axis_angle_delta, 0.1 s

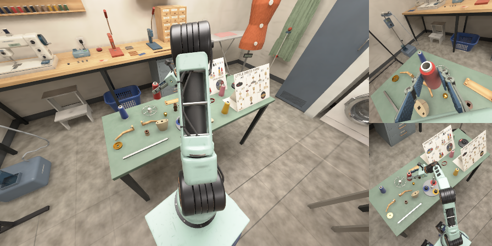R 643 -197 266, 61 48 -63, 62 -79 -1, 45. Base. Camera -17 87 705, 53 -41 -74, -61 -79 0

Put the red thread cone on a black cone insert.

position: -2.4 -5.0 0.2; rotation: 0.28 -0.19 -0.94 1.6; gripper: 3.6
base: 0.0 0.0 0.0
